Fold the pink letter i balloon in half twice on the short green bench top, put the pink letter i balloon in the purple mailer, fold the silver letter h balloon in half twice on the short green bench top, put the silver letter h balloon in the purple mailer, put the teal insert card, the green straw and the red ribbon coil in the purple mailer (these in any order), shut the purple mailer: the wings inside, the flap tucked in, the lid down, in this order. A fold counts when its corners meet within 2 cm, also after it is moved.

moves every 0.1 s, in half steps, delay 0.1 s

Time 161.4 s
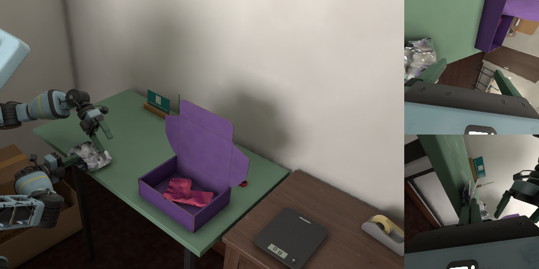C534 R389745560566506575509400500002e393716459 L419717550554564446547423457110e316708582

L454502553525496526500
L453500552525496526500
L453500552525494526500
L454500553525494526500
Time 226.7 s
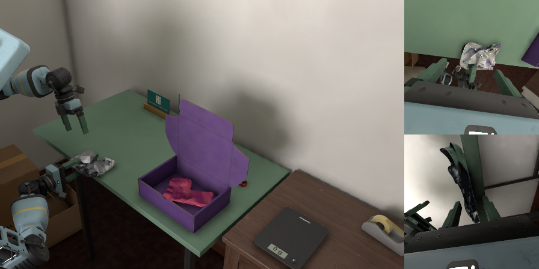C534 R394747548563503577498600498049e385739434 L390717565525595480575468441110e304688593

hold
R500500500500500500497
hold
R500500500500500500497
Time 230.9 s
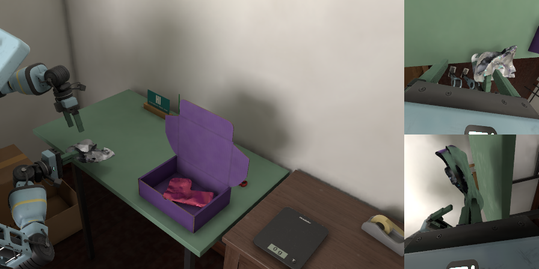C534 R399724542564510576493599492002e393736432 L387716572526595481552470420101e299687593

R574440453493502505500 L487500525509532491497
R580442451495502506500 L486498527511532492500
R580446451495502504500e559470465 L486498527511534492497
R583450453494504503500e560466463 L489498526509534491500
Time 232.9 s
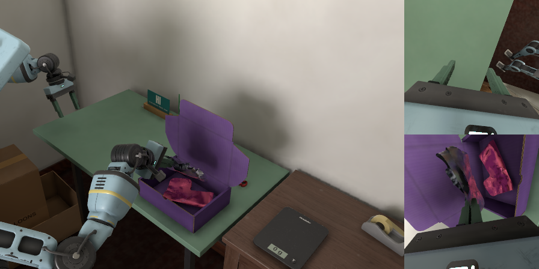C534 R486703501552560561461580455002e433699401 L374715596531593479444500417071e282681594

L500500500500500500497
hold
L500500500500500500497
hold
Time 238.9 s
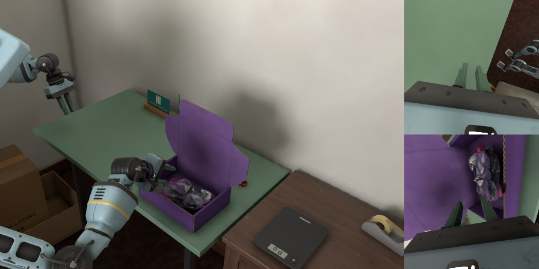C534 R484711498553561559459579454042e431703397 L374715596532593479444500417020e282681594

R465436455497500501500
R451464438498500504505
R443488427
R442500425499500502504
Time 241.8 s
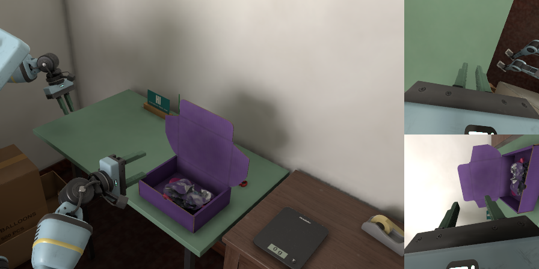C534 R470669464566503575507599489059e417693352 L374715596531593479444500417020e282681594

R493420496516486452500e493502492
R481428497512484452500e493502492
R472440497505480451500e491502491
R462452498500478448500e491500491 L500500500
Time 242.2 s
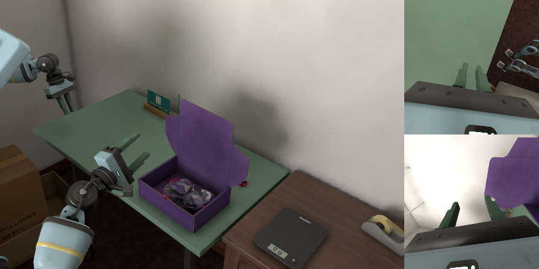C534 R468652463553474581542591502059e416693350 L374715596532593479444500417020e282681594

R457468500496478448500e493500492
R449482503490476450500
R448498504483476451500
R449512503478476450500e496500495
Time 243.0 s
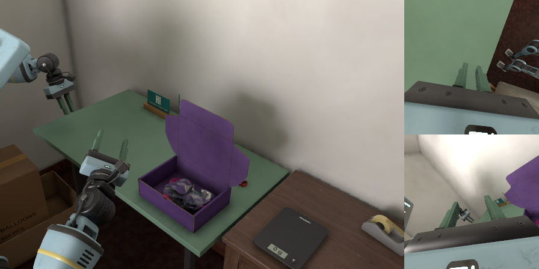C534 R448655463497485599592539508059e414693347 L374715596531593479444500417020e282681594

R491580482454486467500e497496496
R502586474452490471500e497498496
R513588466452494475500e497498496
R520584457450498479500e497498496
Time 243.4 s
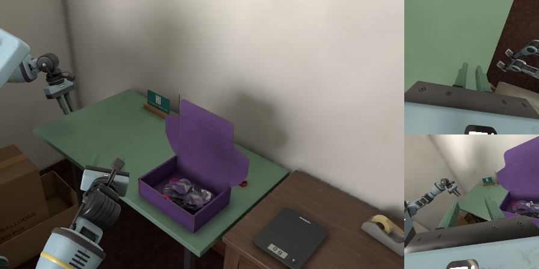C534 R447671459490517598597522506059e413692347 L374715596531593479444500417020e282681594

R527580449450502483500e497498496
R531574444453504487500e499498497
R533568441454506489500e499498497
R532560438455508490500e499498497
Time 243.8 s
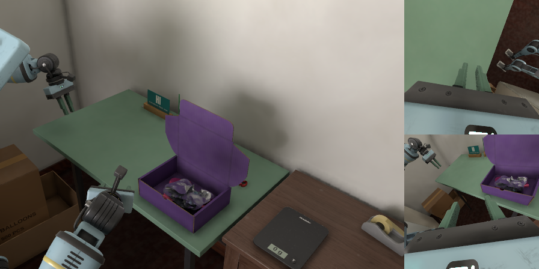C534 R453688448496552585599511499059e412692346 L374715596531593479444500417020e282681594

R531552437459508492500e499498497
R528544438464510495500e498498499
R525536443468510497500e498498499
R521530448471510499500e500498500
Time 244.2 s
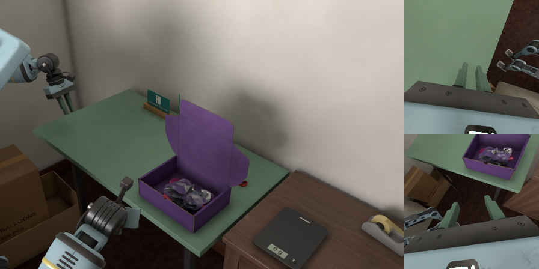C534 R460700432505576565599504488059e412692345 L374715596532593479444500417020e282681594

R517522455476508499500e502500501
R514516460479508498500e500500500
R511512470485506499500e500498500
R507510479489504499500e500498500
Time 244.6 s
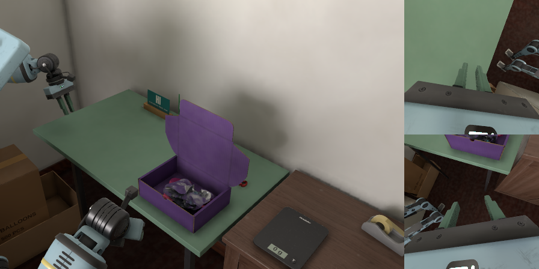C534 R464704424509585552598501482059e412691345 L374715596532593479444500417020e282681594

R505506487
R500502496497502501500
R500500500
hold
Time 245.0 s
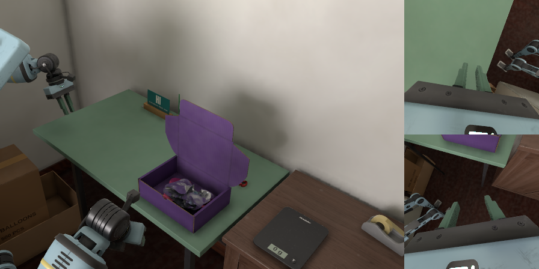C534 R464704422509587549598500481059e412691345 L374715596531593479444500417020e282681594

hold
hold
B506501499
B517504496
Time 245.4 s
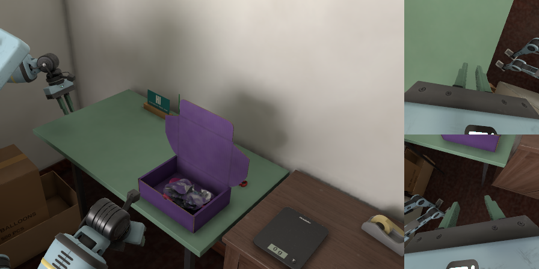C534 R465704422510586549598500481059e412691346 L375714596532593479444501417020e283681594

B530508493
B542511490
B551513488
B557514487
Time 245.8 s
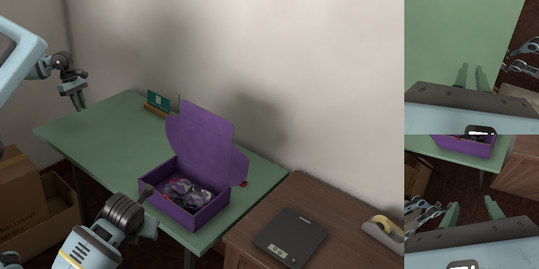C534 R479704431511587549597500477059e422691355 L395715608531593478442501419020e300681607

B559515486
B559515486
B557514486
B552512488
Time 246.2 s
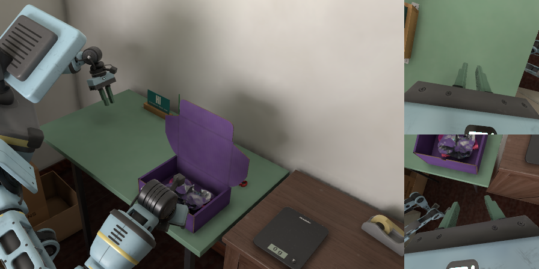C534 R495704441513587548597500474059e437691368 L418715621530593477438500421020e326681625

B544511490
B532508492
B520505495
hold
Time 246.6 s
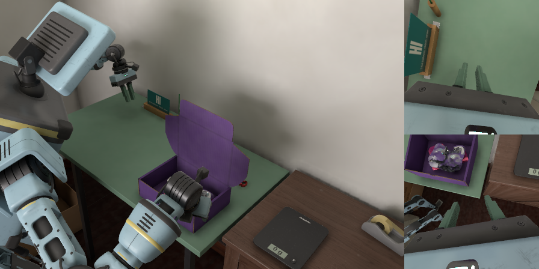C534 R507705448514587548596500471059e447691376 L435715629529593476436500423020e343681636

hold
hold
hold
hold
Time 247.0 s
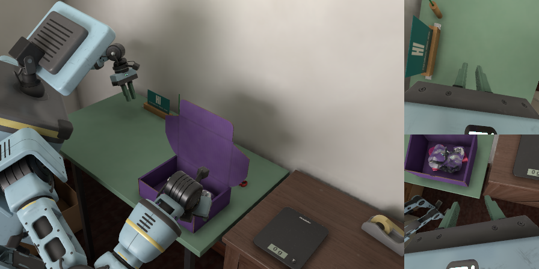C534 R506704447514587548596500471059e447691375 L434715629529593476437500423020e342681635

hold
hold
hold
L513498509501500503503
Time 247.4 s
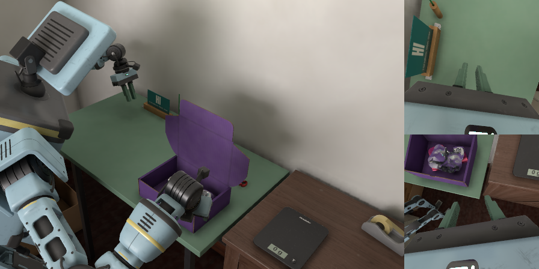C534 R507704447514587548596500471059e447691376 L434715629529593476437500423020e342681636

L529498522504500505506
L550496538507502508500
L564496549508502511504
L571496558510502512500
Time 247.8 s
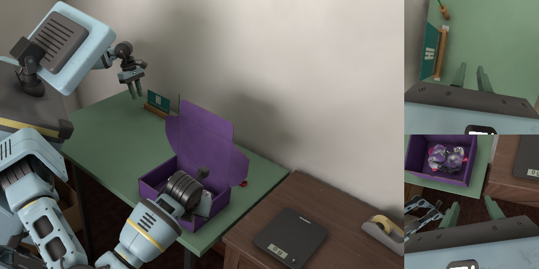C534 R507704447514587548596500471059e447691376 L446714638523595481436500423030e357683635

L571500562510502512505
L566508564510502512500
L557516564511502510500
L539528550510502507500
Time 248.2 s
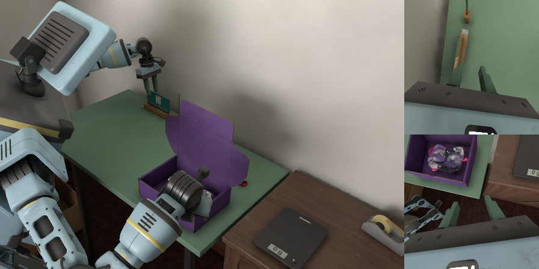C534 R507704447514587548596500471059e447691376 L458715650515598486435499424035e380680629

L521540529507500504500
L509546514
L502546505
L501538503500500500500
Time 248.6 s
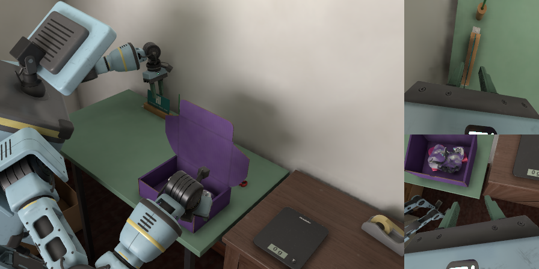C534 R507704447514587548596500471059e447691376 L461725654513598489434500424035e385681626

L500528500
L501514498
L500504500
hold
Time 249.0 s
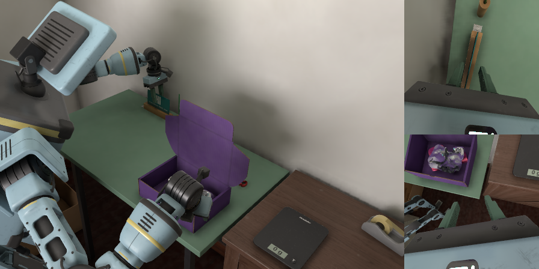C534 R507704447514587548596500471059e447691376 L461728654513598489434500424035e385683626

L500500500500500500497
hold
L500500500500500500497
hold
L500500500500500500497
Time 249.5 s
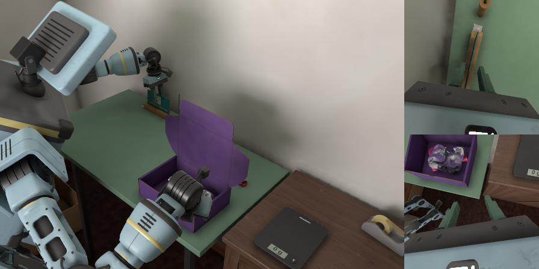C534 R507704447514587548596500471059e447691376 L462728654513598489434500424030e385683626

hold
L500500500500500500497
hold
L500500500500500500497
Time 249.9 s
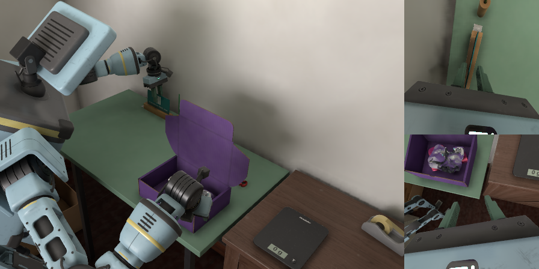C534 R507704447514587548596500471059e447691376 L462728654513598489434500424024e385683626

hold
L500500500500500500497
hold
L500500500500500500497
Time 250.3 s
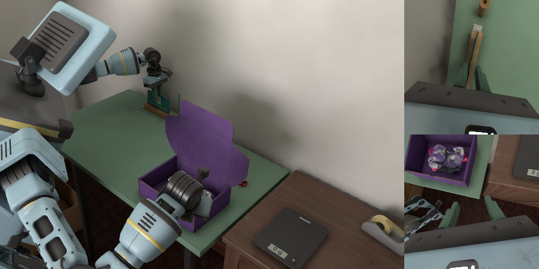C534 R507704447514587548596500471059e447691376 L462728654513598489434500424018e385683626

hold
L500500500500500500497
hold
L500500500500500500497
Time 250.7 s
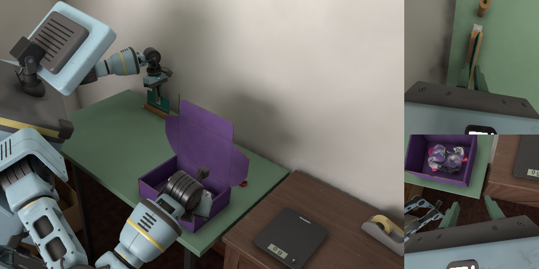C534 R507704447514587548596500471059e447691376 L462728654513598489434500424012e385683626

hold
L500500500500500500497
hold
hold
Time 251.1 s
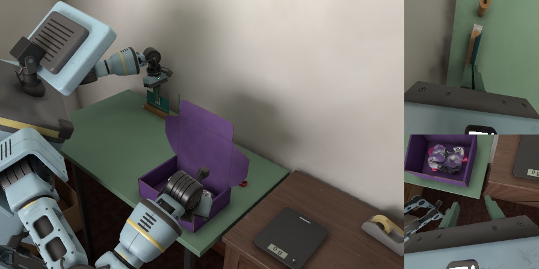C534 R507704447514587548596500471059e447691376 L462728654513598489434500424001e385683626

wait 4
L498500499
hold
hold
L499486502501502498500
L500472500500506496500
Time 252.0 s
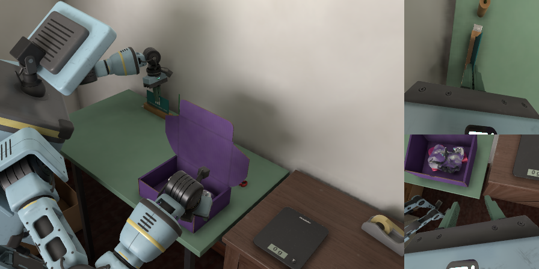C534 R507704447514587548596500471059e447691376 L461728654513598489434500425001e385682626

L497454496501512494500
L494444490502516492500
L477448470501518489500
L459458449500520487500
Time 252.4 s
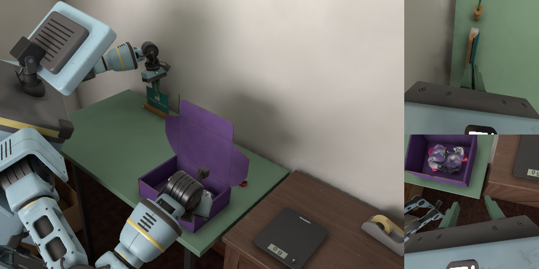C534 R507704447514587548596500471059e447691376 L460718652518598488428505431001e378680629

L447464436500522487500
L443466427500522487500
L449472417501524485500
L455476409501524485500
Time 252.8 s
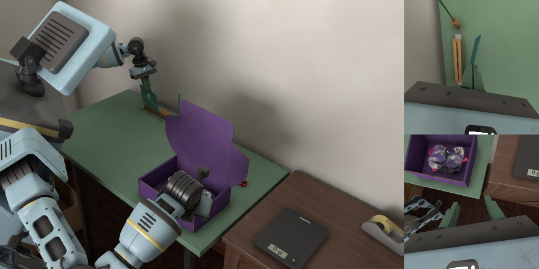C534 R507704447514587548596500472059e447691376 L447710635527595486417516446001e359682635

L467480404501524485500
L478486399500526487500
L492492394498526486500
L500498392498524486500
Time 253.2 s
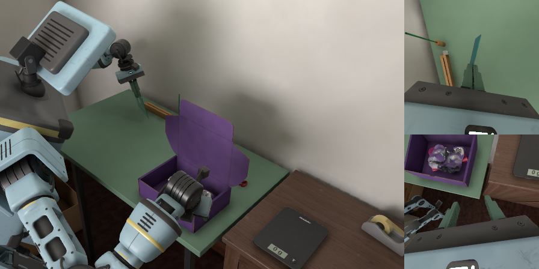C534 R507704447514587548596500471059e447691376 L442707616533592482411524461001e351682635

L503500395501522485500
L505500395501524485500
L506498393500524487500
L505498395500524487500e532514494
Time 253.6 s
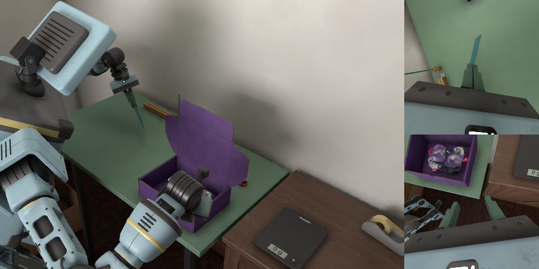C534 R507704447514587548596500471059e447691376 L443706590541588476409536479001e354686634

L505498395501524485500
L505500395501522485500
L505500395500522487500
L505498395500524487500
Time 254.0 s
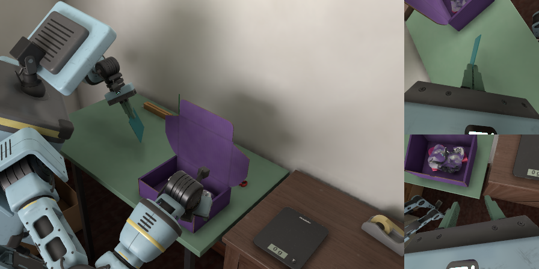C534 R507704447514587548596500471059e447691376 L443706567545584469411546495001e365690631

L509498396501524485500
L513500396501524485500
L526502398501524485500
L541504404501526485500
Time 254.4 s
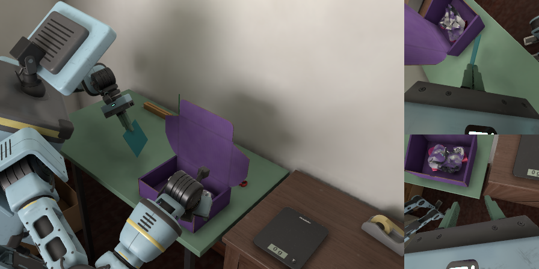C534 R507704447514587548596500471059e447691376 L446706547548579463417555510001e381696624

L553506411501526485500
L564508421499524484500
L573510430499524484500
L581510436501524485500
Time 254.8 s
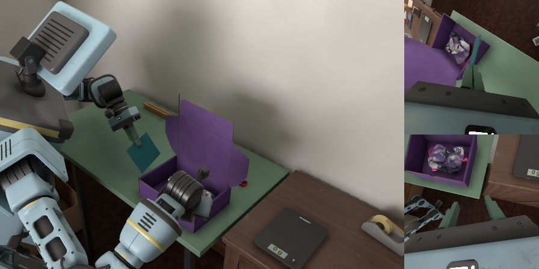C534 R507704447514587548596500471059e447691376 L458708528548574454427564525001e396701612

L582510441501522485500
L581512445501520485500
L566510456502518488500
L548506469500512491500
